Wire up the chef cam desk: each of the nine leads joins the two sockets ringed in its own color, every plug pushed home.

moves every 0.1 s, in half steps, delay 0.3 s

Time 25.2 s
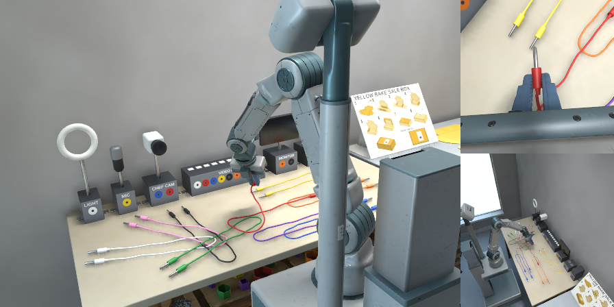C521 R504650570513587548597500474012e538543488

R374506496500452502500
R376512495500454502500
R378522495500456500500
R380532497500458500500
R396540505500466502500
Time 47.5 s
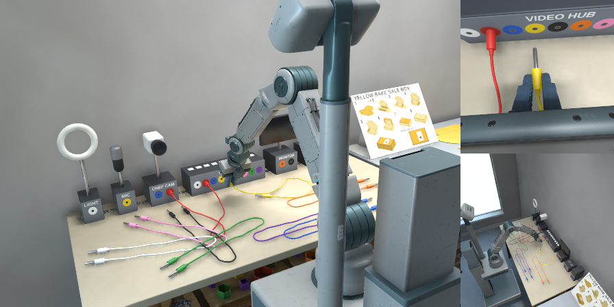C521 R489663598478586546590500543012e539555516

hold
hold
R499500504502500500500
R497498508
R493498511
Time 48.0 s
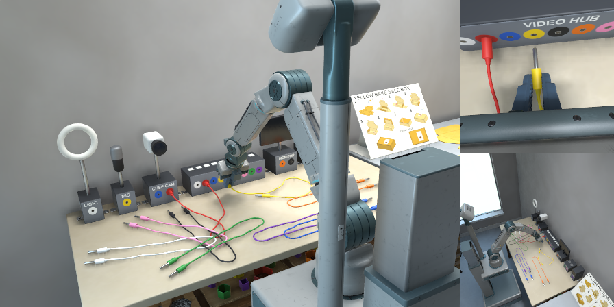C521 R489664600478586545591500542012e538556517

R494498513
R494498513
R495500511
R495500511
R495500511
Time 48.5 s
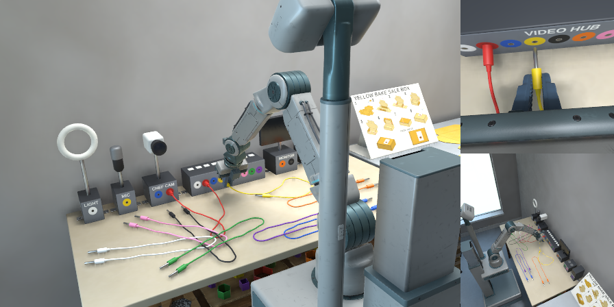C521 R487664603479586546591500542012e537558519

R494500513
R492498517
R491498521
R491500521
R489500524
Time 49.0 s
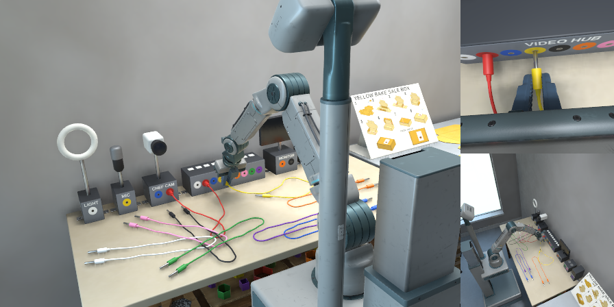C521 R486664606479586546591500542012e537560521

R489500524
R488500528
R488500526
R491500520
R489500522
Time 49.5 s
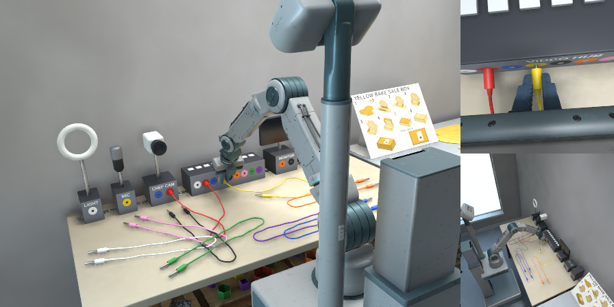C521 R484664611479587545591500542012e536563525

hold
hold
R494500513
R497500507
R497500505
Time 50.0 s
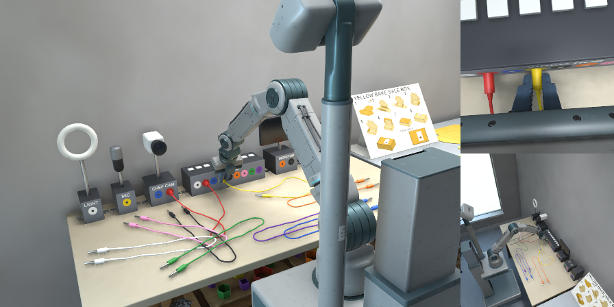C521 R483664611480588544591500542012e536564526

hold
hold
R497500507502500500510
hold
hold
hold
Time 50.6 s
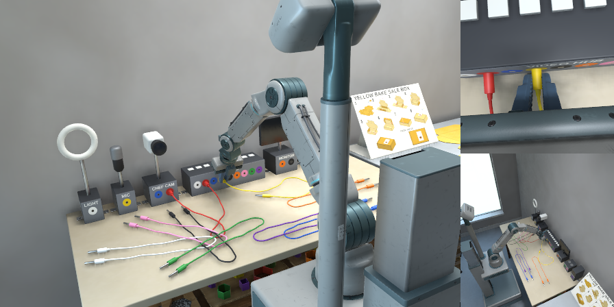C521 R483664611479587545591500542012e536563525

R503492495
R505482489
R515466480500498500500
R530452467500494500500
R553448458500482502500
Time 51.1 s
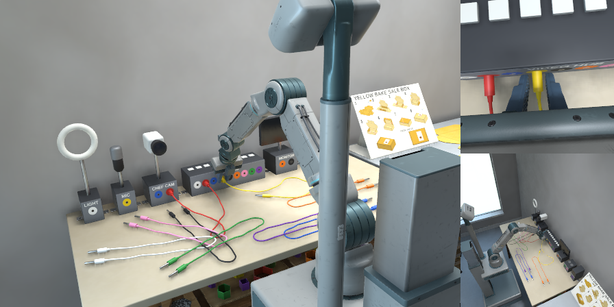C521 R483662611479586546591499542022e536562524

R576456453500462500500e603456469
R593468454500450500500e618466475
R597482460498446500500e619480483
R600490464498444500500e611490488
R604496467498442502500e607500489
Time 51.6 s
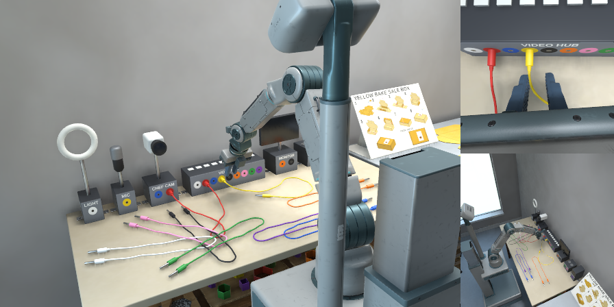C521 R496652602471586542581499559022e557551516

R606498467500442502500
R600498468500446502500
R587502469498454500500
R559516477498468500500
R534526485498480500500
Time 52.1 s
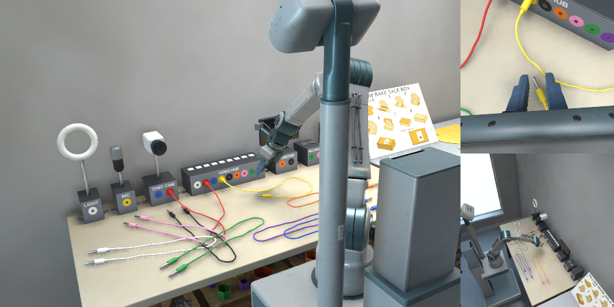C521 R526649591453586520538499592022e584551512

R511526492
R500518498500496500500
R496510501
hold
hold
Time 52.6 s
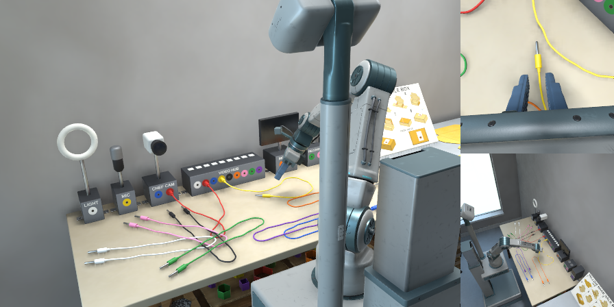C521 R534654588450586511522500598022e592555514

R496506501
R490516503500502498500
R482530505499502496500
R479540507499502496500
R477550507499502496500
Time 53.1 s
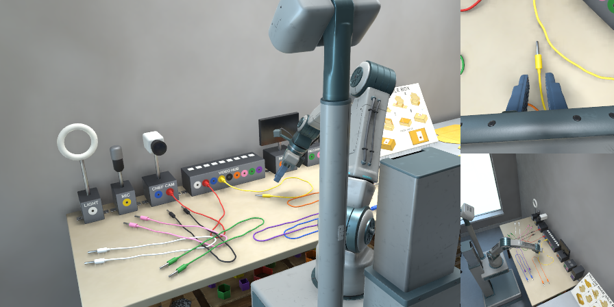C521 R533656588450586511522500598022e592556516

R475552508499502494500
R479548505
R484538504
R494528501
R496516501
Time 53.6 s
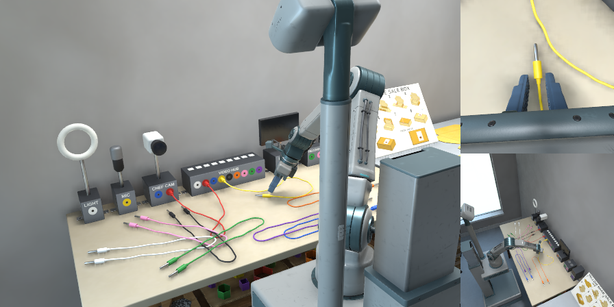C521 R527669590454588511523500597022e587561524

R498508500
hold
R500500500
hold
R500500500500500500478
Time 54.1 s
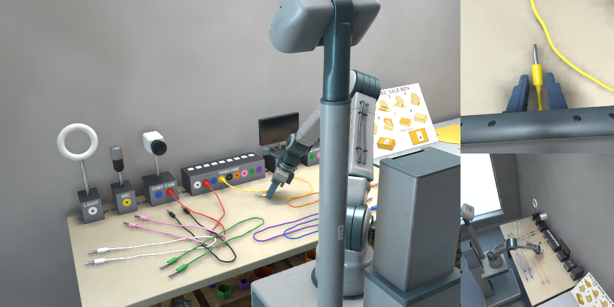C521 R526673590454588511523500597022e587563527

R500500500
hold
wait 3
R500486500
R498468500
R487448496
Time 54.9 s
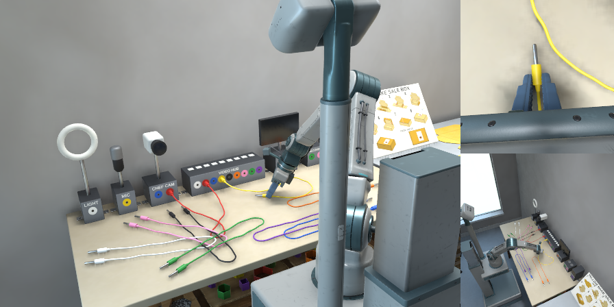C521 R526673590454588511523500597012e587563527

R470434490500502500500
R441430480498510500500
R415434474498516502500
R398448468496520503500
R392460467496524503500
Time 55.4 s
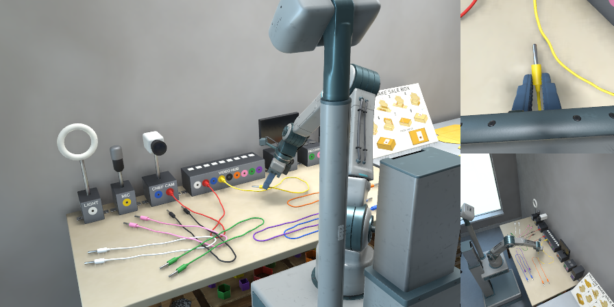C521 R517657587454588513528501596012e582555519

R388476465496526503500
R386486464496526503500
R388494463496526503500
R386496464498528502500
R386498464498528502500
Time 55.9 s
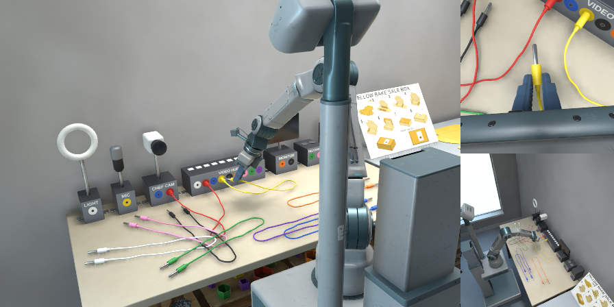C521 R491650579456588519546504588012e562548511

R386498464497526505500
R386500464497526505500
R385498462499526504500
R383498460498526502500
R383500462497528505500
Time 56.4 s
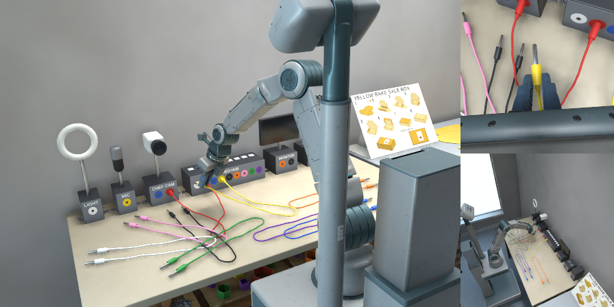C521 R461650570459587527566508574012e539549505

R385506462497528505500
R385512462499526504500
R387520461501526504500
R392528465499524504500
R402536476499518504500
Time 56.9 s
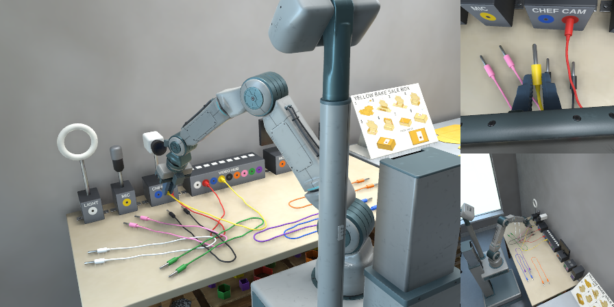C521 R428651559465587535584512554012e514557495

R416542490501514504500
R438542507500508502500
R460536518
R479524523
R490514518
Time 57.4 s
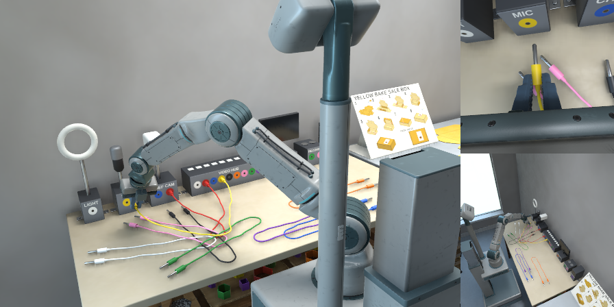C521 R406661556469586539590513542012e494573490

hold
hold
hold
R499498506
R498498512
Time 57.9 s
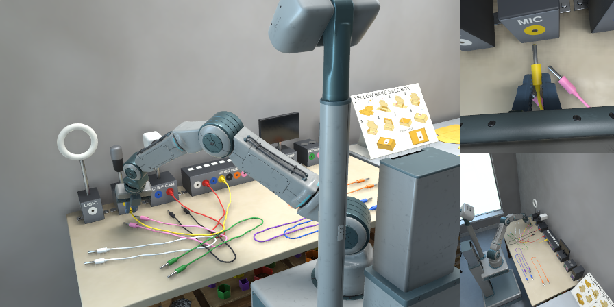C521 R404664559468586539590514542012e491578493

R498498514
R496498515
R494498513
R495500511
R495500509
R495500511
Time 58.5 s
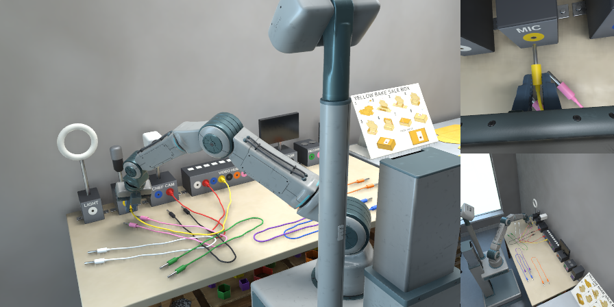C521 R403664562468586539590514542012e491580496

R494500515
R492500517
R491500520
R491500521
R488498528
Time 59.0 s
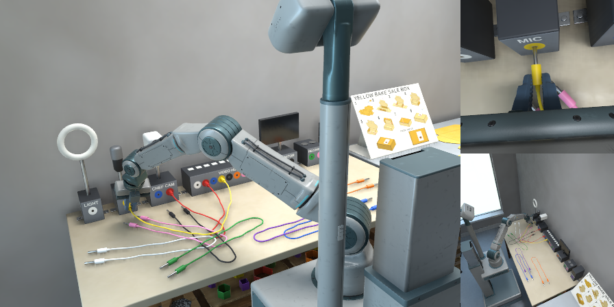C521 R402664565468586539590514542012e490583498

R486500530502500502500
R484500533
R483500535
R486500532
R488500528
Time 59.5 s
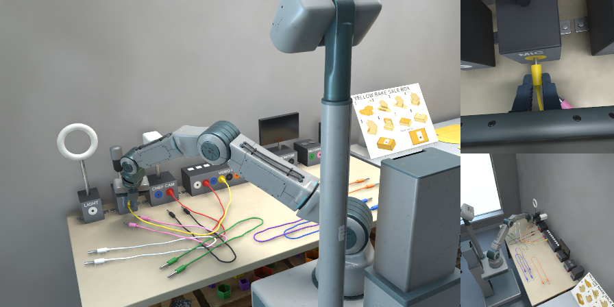C521 R400664568470588538590513541013e488588502

hold
hold
R494500513
R499500504
hold
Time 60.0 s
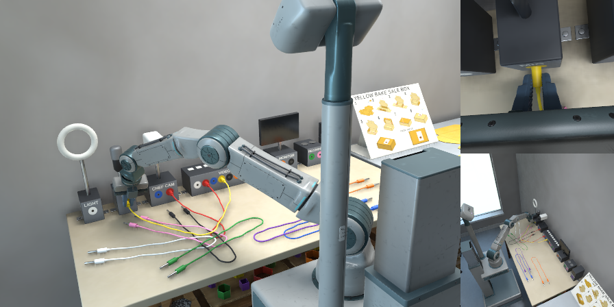C521 R399664571470588537590513542012e488590504

R501500504
R499500504
hold
R499500506502502500510
R499500504
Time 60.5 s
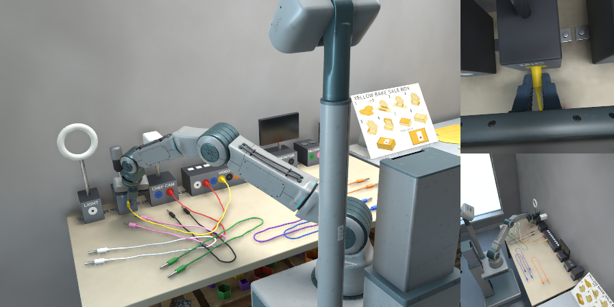C521 R399664571468587539590514542012e489588502

hold
hold
R502496498
R505486493
R512474488
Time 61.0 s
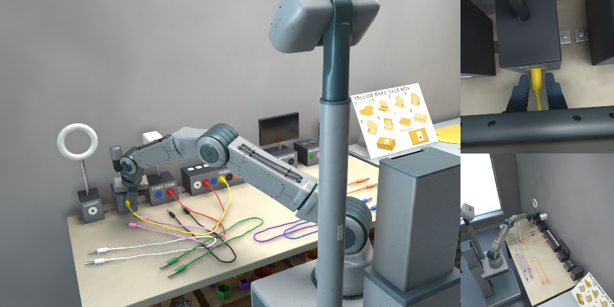C521 R399664571469586540590514541022e488588502

R534460481
R557450478
R587450475498500498500
R611462474495498495500
R624474474493498493500
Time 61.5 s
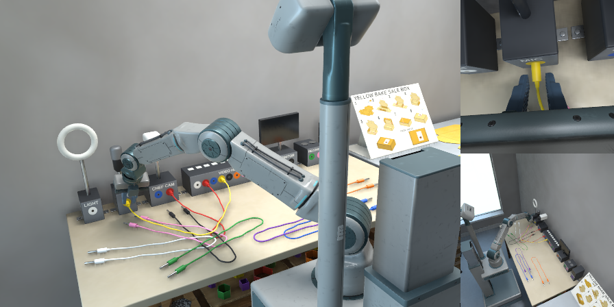C521 R403658568469586540590514541022e494577498

R628484476493498491500
R628492476493498491500
R630496475493500491500
R630498475493500491500
R630500475492498489500
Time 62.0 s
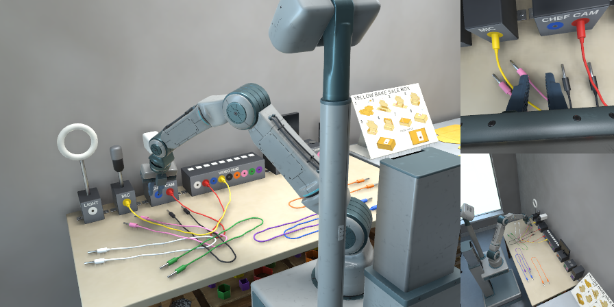C521 R437650561473590535590511543022e514555492

R630500475492498489500
R630498475493500491500
R630498475493500491500
R630500475493500491500
R630498475494498489500
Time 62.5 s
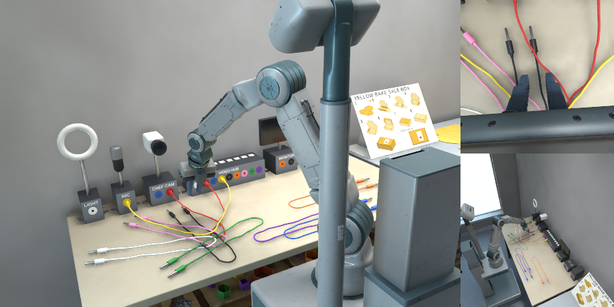C521 R471649554479593530590506543022e535544486

R628496476494500489500
R618496477495500491500
R602500481495500495500
R579512489495500497500
R554524496497500496500
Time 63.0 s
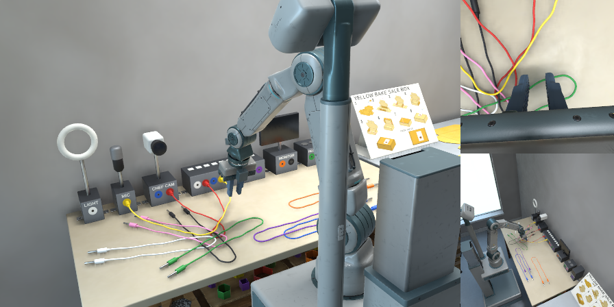C521 R501648548486596525590501543022e554538477

R527526502
R508520503
R502512502
hold
R500500500
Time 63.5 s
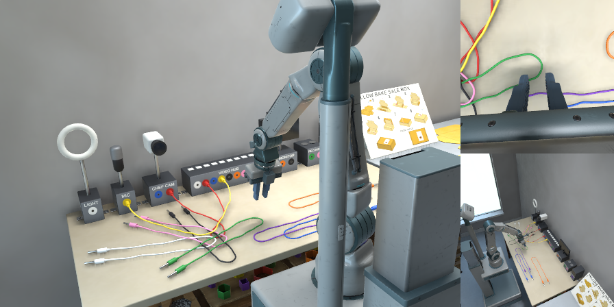C521 R517653546489597523590500544022e557537476

hold
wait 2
R498506502
R499514504
R499524508
R498534512
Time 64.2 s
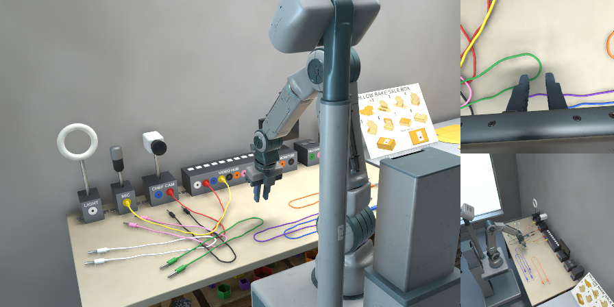C521 R517654546489597523590500544022e556538477

R498544514
R498550514
R498550512
R497548510
R499540508
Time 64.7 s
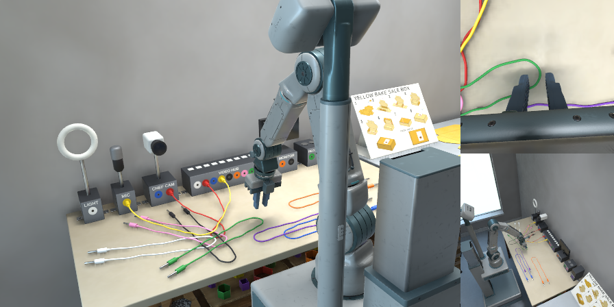C521 R516664549489597523590500544022e549540485

R501532504
R500522502
R500514500
R500506500
hold
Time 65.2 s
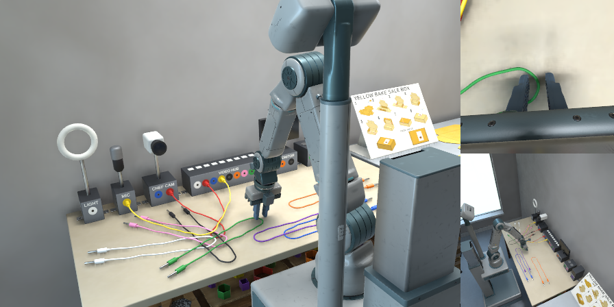C521 R516674551489597523590500544022e544543494

hold
R500502498500500500478
hold
hold
hold
hold
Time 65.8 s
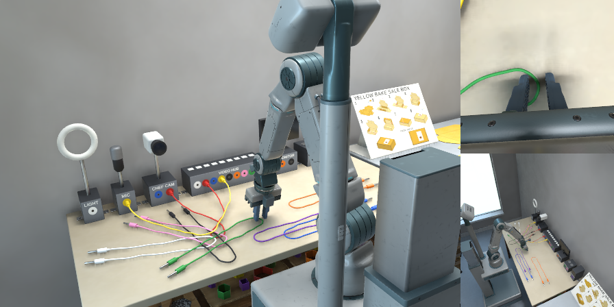C521 R516674551489597523590500544004e544543494

hold
R500488500
R500470500
R500444500
R500422500
R498398498
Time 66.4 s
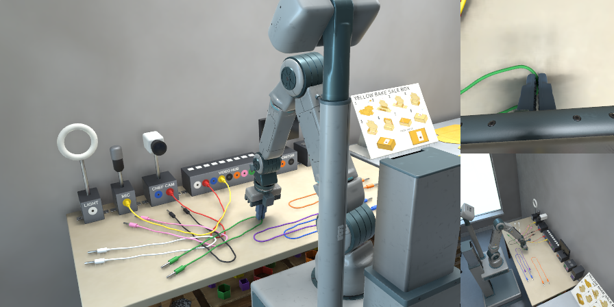C521 R516670551489597523590500544003e545542492

R493384495500502500500
R489376493502504502500
R484376490502506502500
R482378486502506502500
R478380485502506502500
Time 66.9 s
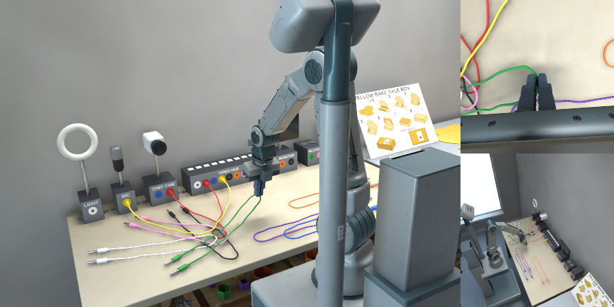C521 R514641550488596525591500542003e559537474

R475380483
R471380482502504500500
R469382480502506500500
R467384478502506502500
R467382478502506502500
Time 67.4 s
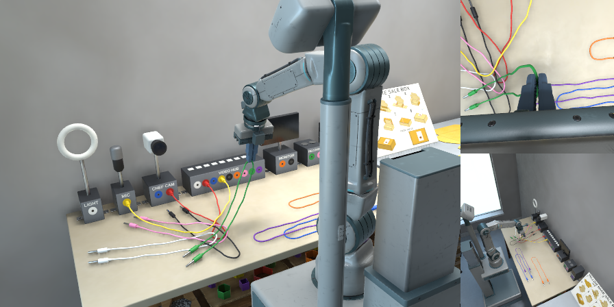C521 R509612546489596527592500538003e569537463

R466382477502504502500
R466384477504504501500
R467386478504506501500
R467386478
R467392480502504500500
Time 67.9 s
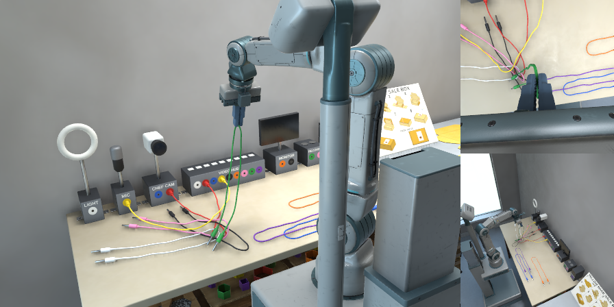C521 R499577539489595531594500533003e569537462

R473406482
R478422485502502500500
R484442488
R487460494
R493480497
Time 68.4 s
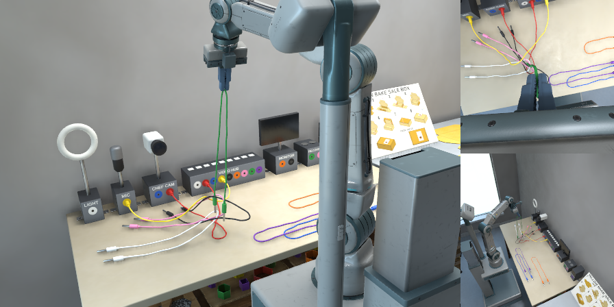C521 R492554535490594532595500530003e561537468

hold
hold
hold
hold
hold
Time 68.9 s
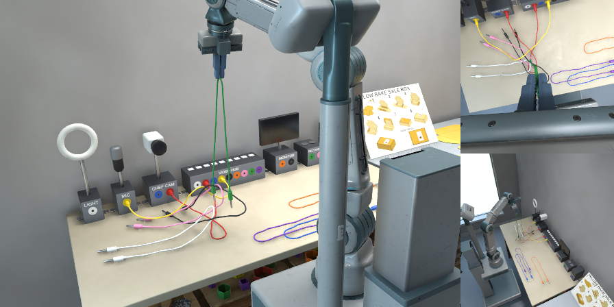C521 R490549534490594533595500530003e558537470

hold
hold
hold
hold
hold
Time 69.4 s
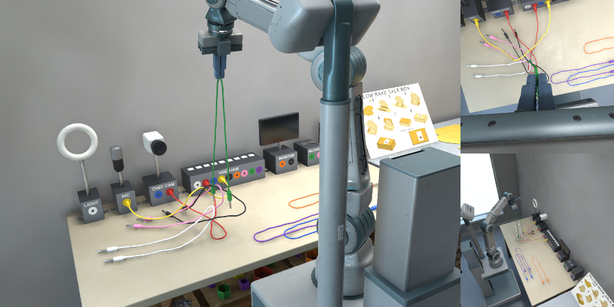C521 R490549534490594533595500530003e558537470

hold
hold
hold
hold
hold
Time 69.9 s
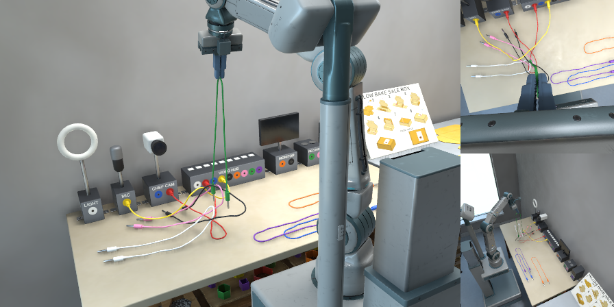C521 R490549534490594533595500530003e558537470

hold
hold
hold
hold
hold
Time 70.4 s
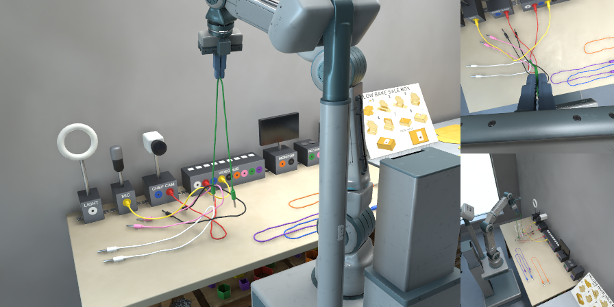C521 R490549534490594533595500530003e558537470

hold
hold
hold
hold
hold
